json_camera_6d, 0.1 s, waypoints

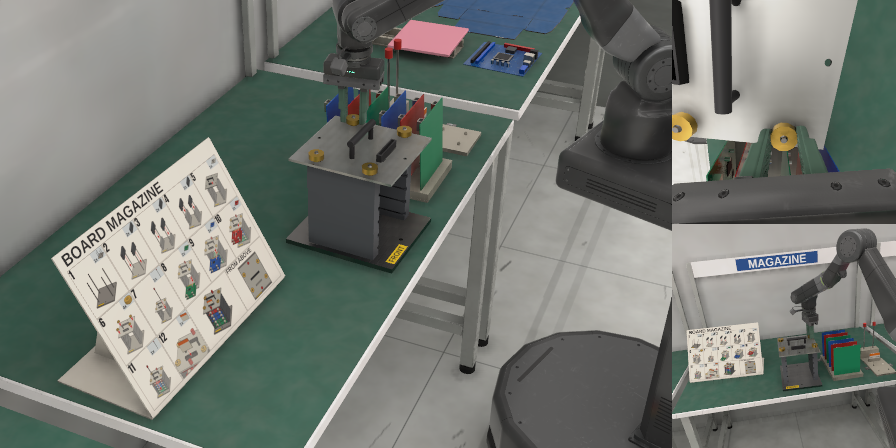R 35 -214 1929, 0 83 55, -97 -14 22, 27. Base. Camera 1906, 0 -83 -55
{"arm": {"position": [0.035, -0.214, 1.929], "rotation": [-0.261, 0.536, -0.803, -0.965, -0.145, 0.217], "gripper": 0.027}, "base": [0.000, 0.000, 0.000]}

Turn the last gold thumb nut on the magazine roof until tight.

{"arm": {"position": [0.034, -0.214, 1.929], "rotation": [-0.722, 0.381, -0.578, -0.692, -0.404, 0.598], "gripper": 0.023}, "base": [0.000, 0.000, 0.000]}
